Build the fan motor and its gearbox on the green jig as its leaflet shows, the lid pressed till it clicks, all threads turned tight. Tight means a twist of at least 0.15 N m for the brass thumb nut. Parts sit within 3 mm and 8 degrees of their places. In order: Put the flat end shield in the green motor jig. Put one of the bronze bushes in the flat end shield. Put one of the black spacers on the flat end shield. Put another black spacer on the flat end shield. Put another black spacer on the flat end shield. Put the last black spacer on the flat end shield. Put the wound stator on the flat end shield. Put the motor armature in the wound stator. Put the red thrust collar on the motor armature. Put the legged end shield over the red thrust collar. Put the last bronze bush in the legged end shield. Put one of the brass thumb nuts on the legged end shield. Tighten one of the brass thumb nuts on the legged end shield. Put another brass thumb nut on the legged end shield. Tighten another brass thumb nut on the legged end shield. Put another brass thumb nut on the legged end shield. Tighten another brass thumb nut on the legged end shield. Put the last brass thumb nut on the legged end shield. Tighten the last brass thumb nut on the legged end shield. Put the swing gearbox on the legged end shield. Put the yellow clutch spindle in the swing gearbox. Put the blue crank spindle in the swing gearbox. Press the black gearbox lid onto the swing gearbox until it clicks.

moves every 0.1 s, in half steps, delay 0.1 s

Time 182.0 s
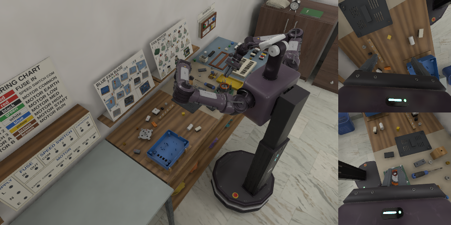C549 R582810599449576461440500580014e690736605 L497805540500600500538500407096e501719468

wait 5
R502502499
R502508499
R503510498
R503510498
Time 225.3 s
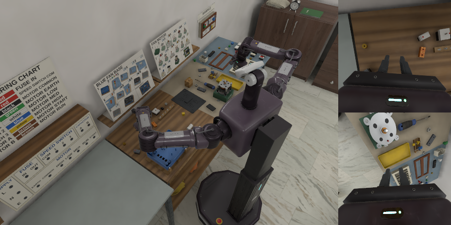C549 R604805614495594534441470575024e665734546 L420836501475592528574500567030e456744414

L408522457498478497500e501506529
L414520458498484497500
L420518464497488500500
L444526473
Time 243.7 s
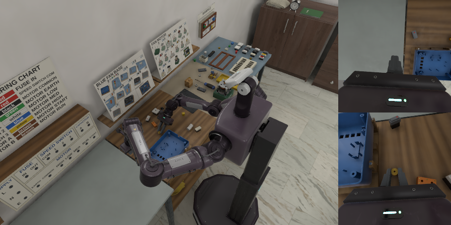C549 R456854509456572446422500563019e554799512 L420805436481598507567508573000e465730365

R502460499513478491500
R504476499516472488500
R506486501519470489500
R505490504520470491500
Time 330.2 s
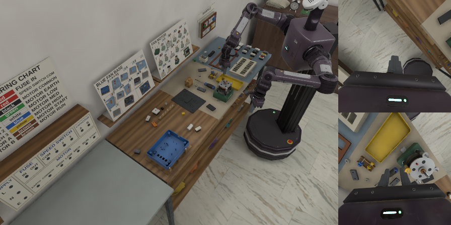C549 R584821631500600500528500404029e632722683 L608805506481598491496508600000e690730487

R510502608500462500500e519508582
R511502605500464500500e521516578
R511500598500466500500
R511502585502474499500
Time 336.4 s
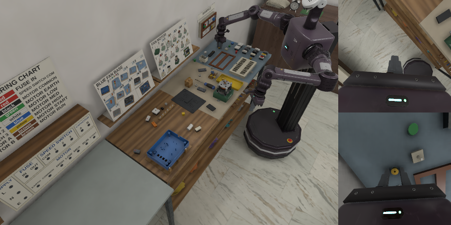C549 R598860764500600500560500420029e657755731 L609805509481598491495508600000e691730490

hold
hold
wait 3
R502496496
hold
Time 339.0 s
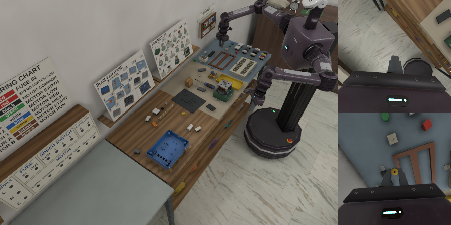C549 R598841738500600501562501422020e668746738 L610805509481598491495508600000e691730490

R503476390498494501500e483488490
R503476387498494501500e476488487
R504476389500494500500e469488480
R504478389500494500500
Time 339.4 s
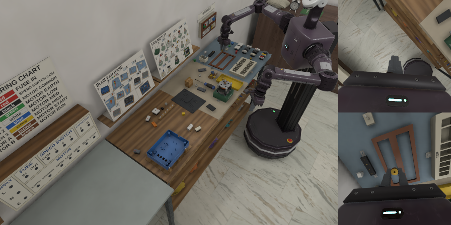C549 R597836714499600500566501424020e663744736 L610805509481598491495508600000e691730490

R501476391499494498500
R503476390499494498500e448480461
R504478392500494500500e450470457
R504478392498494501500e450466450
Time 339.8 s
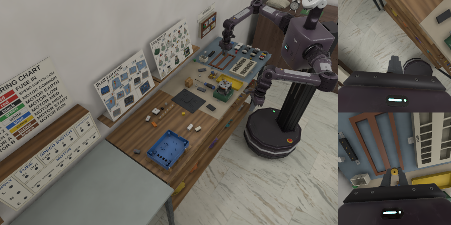C549 R597831689500600500569501428020e654740729 L609805509481598491495508600000e691730490

R504476392500494500500e447470442
R503474390500492500500e445464433
R504478392500494500500e448468427
R504478392499494498500e453478428
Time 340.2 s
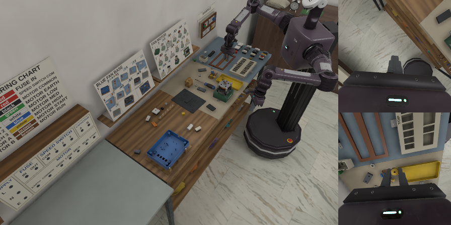C549 R597827666499600501573501431020e643732715 L610805509481598491495508600000e691730490

R504476392497494500500e459474421
R502476393498494501500e463472413
R502476393501494502500e466480411
R504476392500494500500
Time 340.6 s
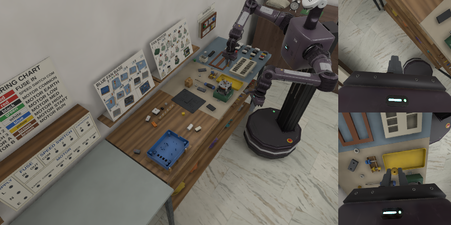C549 R597822641499600501575501434020e634727698 L609805509481598491495508600000e691730490

R505478393498494501500
R504478394498494501500e487478399
R501478398e495474396
R502476406498498501500
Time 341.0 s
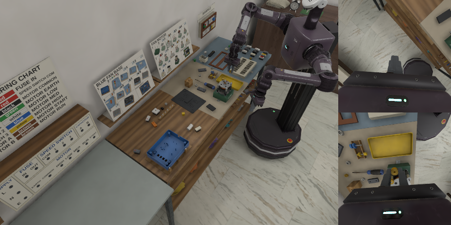C549 R597818620499600501578501437020e631725682 L609805509481598491495508600000e691730490

R503490422
R502508444
R502520469
R501524492
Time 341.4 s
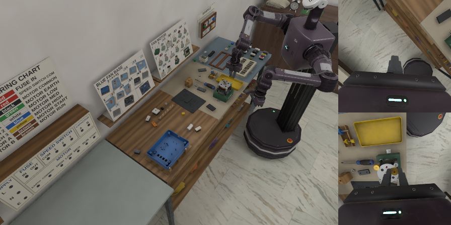C549 R596816602499600500578501438020e630724666 L610805508481598491495508600000e691730490

R501518502500498500500
hold
hold
hold
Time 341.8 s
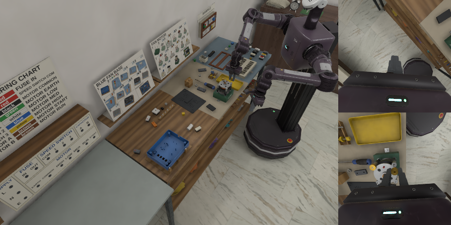C549 R596820601499600500579501439020e630726664 L609805509481598491495508600000e691730490

hold
hold
R502500506
hold
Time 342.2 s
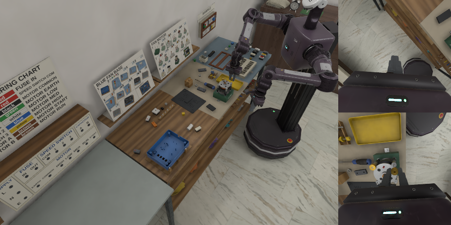C549 R596820601499600500579501439020e630726664 L610805509481598491495508600000e691730490

R502498506
hold
R502498503
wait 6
R502502503
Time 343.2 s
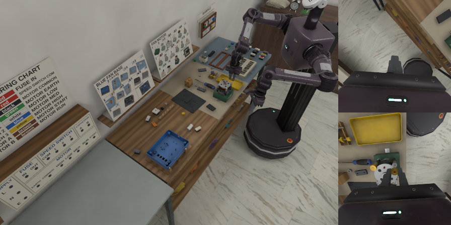C549 R596820601499600500579501439020e630726664 L610805509481598491495508600000e691730490

R502506503
R502510503
R503510505
R503510505
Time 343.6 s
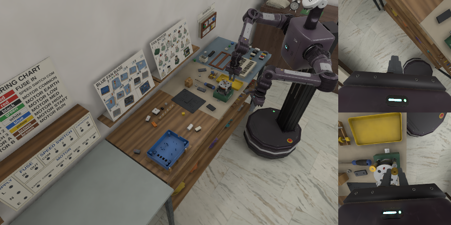C549 R596822602499600501579501439020e629727664 L609805509481598491495508600000e691730490

R502510503
R502510503
R502510503
R502510503
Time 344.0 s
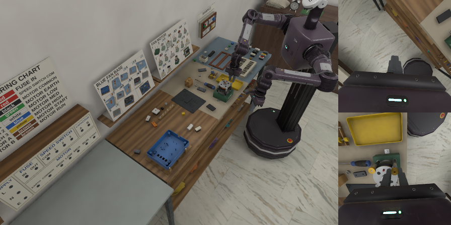C549 R596824602499600501579501439020e629729664 L610805509481598491495508600000e691730490

R502508503
R502508503
R502510503
R502510503
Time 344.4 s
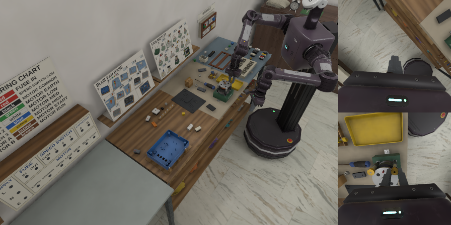C549 R596827602499600500579501439020e629730664 L610805509481598491495508600000e691730490

R502508503
R502498503
hold
hold
hold
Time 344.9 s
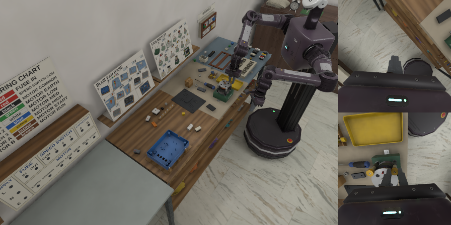C549 R596828602499600500579501439019e629731664 L609805509481598491495508600000e691730490

hold
hold
R501498502500508500500
R501498502500544500500
R501498502498580501500
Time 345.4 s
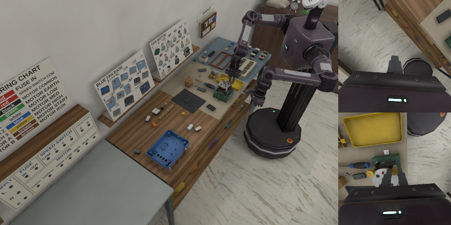C549 R596828602500600501569501428019e628732664 L610805509481598491495508600000e691730490

R502498503498596501500e497514500
R502498503498600501500
R502498503500602500500e500506493
R502498503500600500500e501498492
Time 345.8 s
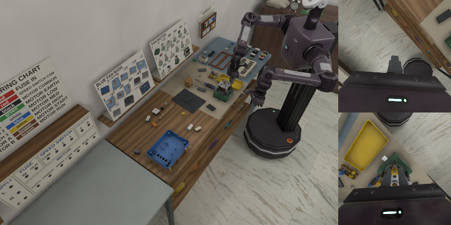C549 R596828602499600500511500401019e628734666 L609805509481598491495508600000e691730490

R502498503500600500500e501498492
R502498503500602500500e501500494
R502498503498602501500e500502493
R502498503498600501500e499506496
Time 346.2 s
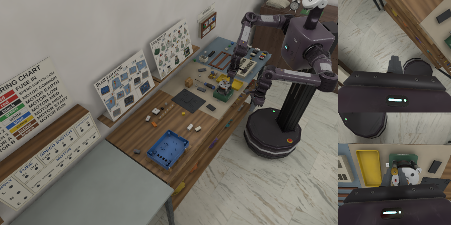C549 R596828602499600501432500427019e628734665 L610805509481598491495508600000e691730490

R502498503498600501500e499506496
R502498503500600500500e501500494
R502498503498600501500e500502493
R502498503498600501500e499506496
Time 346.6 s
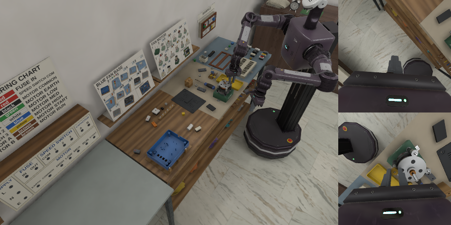C549 R596828602499600501400499494019e628734665 L610805509481598491495508600000e691730490

R502498503497602500500e499506496
R502498503497602500500e501498494
R502498503500600500500e501500494
R502498503500600500500e500502490
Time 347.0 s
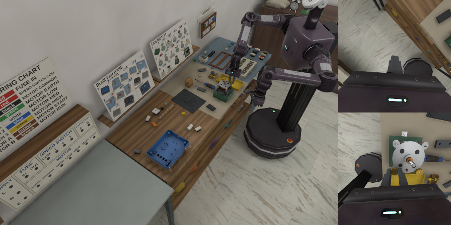C549 R596828602499600500424499565019e628734665 L610805509481598491495508600000e691730490

R502498503500602500500
R502498503498600501500e497520502
R502498503498596501500
R502498503500590500500
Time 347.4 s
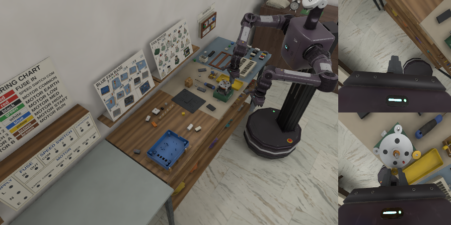C549 R597828602499600500489499599019e627737666 L609805509481598491495508600000e691730490

R502498503499562498500e496532505
hold
R502498506500504500500
hold
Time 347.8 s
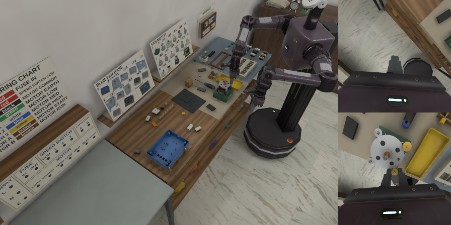C549 R597828602500600500516500599019e627741667 L610805508481598491495508600000e691730490

R502498503
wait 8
R502498503500500500510
hold
hold
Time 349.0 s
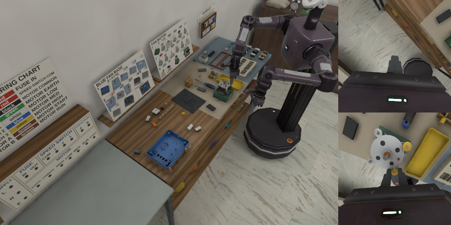C549 R597828602500600500516500599019e627741667 L610805509481598491495508600000e691730490

hold
hold
hold
R503498500500480500500e503484493
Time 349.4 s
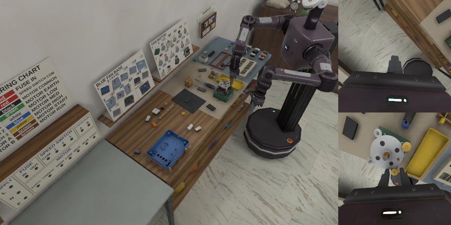C549 R596828602500600500516500599029e627741667 L609805509481598491495508600000e691730490

R502498503500436500500e505468489
R502498503500402500500
R502498503500390500500
R502498503500390500500e505476487
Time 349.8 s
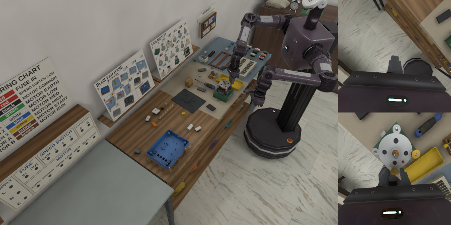C549 R597828602500600500464500593029e627736666 L610805509481598491495508600000e691730490

R502498503500390500500
R502498503500390500500
R502498503500392500500
R501498502500392500500
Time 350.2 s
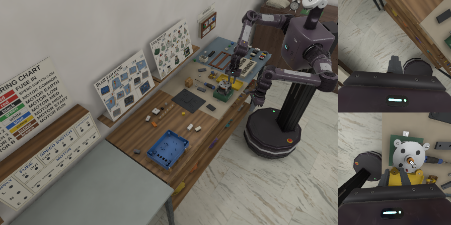C549 R597828602500600500404500526029e629729664 L610805509481598491495508600000e691730490

R501498502500390500500
R502498503500390500500e512470479
R502498503498390501500
R502498503500390500500
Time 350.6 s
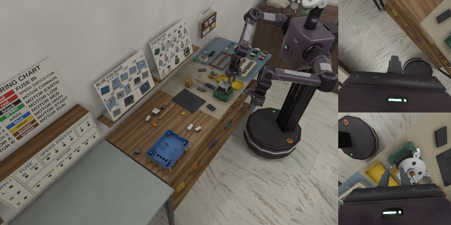C549 R597828602500600500416500446029e631723661 L610805509481598491495508600000e691730490

R501498502501392502500e505494487
R501498502501392502500e499506496
R502500503500390500500e499504498
R502500503500390500500e501500494
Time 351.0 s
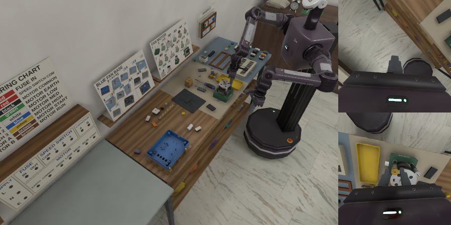C549 R596828602499600501483501401029e632721660 L609805509481598491495508600000e691730490

R502498503500390500500e499502496
R503498500500390500500e499504496
R501498502500392500500e499504496
R502498503500392500500e501502494
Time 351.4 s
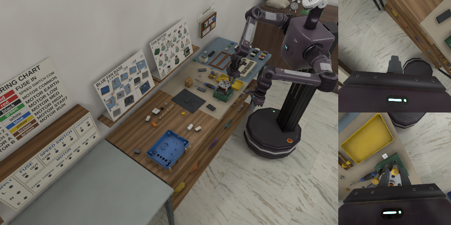C549 R597828602499600501562501421029e632721660 L610805509481598491495508600000e691730490

R502498503500390500500e499504496
R502498503500390500500e498508497
R501498502500390500500e498508497
R501498502500390500500e499504496
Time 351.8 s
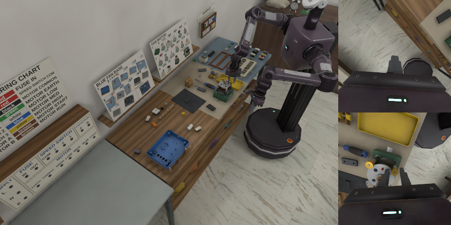C549 R596828602499600500600501493029e632721660 L610805509481598491495508600000e691730490

R502500503500390500500e500502493
R504500502500390500500e500502493
R504498502500390500500
R502498503501390502500
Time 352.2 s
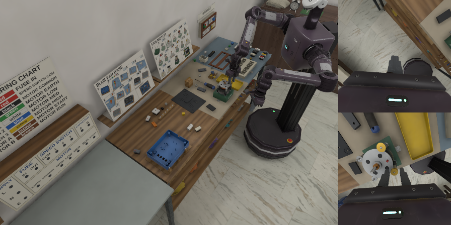C549 R597828602500600500579500561029e632721660 L609805509481598491495508600000e691730490

R501498502501392502500
R501498502500412500500
R502498503500454500500
hold
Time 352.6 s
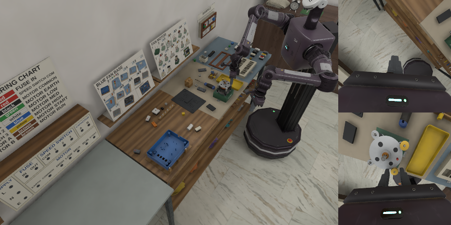C549 R597828602499600500519500598029e635715656 L610805508481598491495508600000e691730490

hold
hold
R503498500500500500471
hold
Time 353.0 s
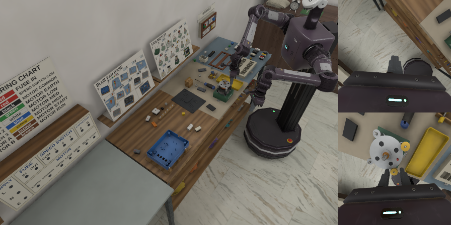C549 R596828602499600500519500598029e635715656 L609805509481598491495508600000e691730490

hold
hold
hold
hold
R502498506500522500500
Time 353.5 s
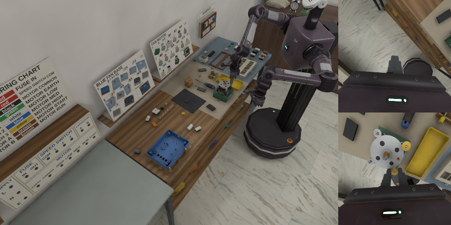C549 R597828602499600500519500598019e635715655 L610805509481598491495508600000e691730490

R501500504500564500500
R501500504499596498500
R501500504497606500500
R501500504500606500500
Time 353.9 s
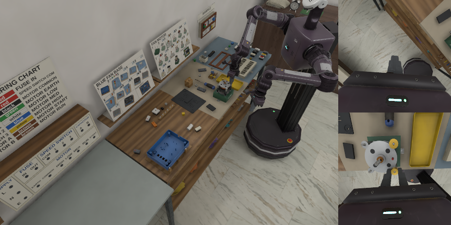C549 R597828602499600500572501569019e632720659 L610805509481598491495508600000e691730490

R502500506500606500500
R502500506498608501500
R502500506500608500500
R502500506500606500500
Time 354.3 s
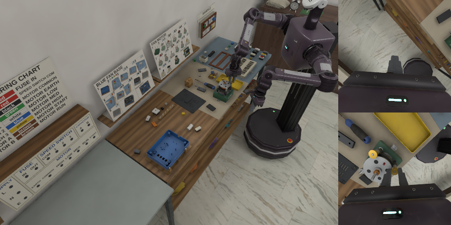C549 R596828602499600500600501495019e630726663 L609805508481598491495508600000e691730490

R502500506500606500500
R503500505500606500500
R503500505500606500500
R503500505500606500500e497518500
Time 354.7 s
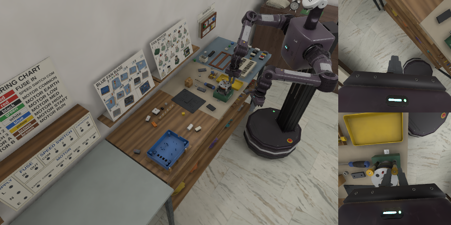C549 R596828602499600500566501425019e628733665 L609805509481598491495508600000e691730490

R503500505500608500500e499510496
R503500505500608500500e500504490
R503500505500606500500e501500494
R503500505500606500500e501500494
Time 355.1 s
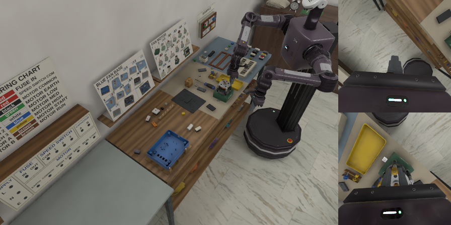C549 R596828602499600501491501400019e628734665 L609805509481598491495508600000e691730490

R503500505500606500500e501500494
R503500505500606500500e499506496
R503500505500606500500e500506493
R503500505500606500500e499508496
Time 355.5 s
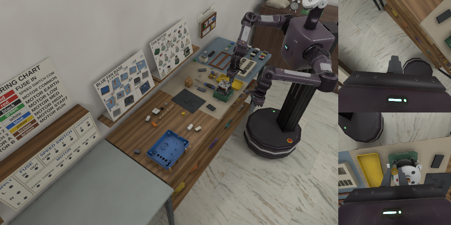C549 R596828602500600501421500438019e628734665 L609805509481598491495508600000e691730490

R503500505498606501500e500504493
R503500505498608501500e500504493
R503500505500608500500e500504493
R502500503500606500500e501498492
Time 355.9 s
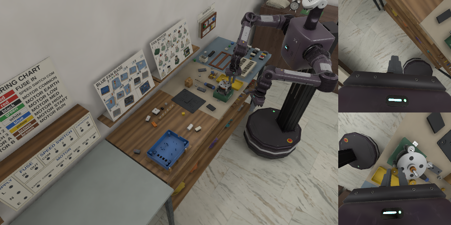C549 R596828602499600500400499505019e628734666 L610805509481598491495508600000e691730490

R502500503500606500500e501502494
R502500503500606500500e501502494
R502500503498606501500
R502500503498606501500e497520502
